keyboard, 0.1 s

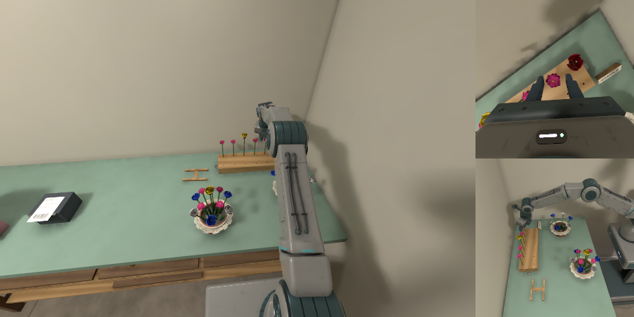R 156 595 816, 14 94 32, 91 0 -41, 43. Base. Camera 735, 0 67 75, 100 0 0

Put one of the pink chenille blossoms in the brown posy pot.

-
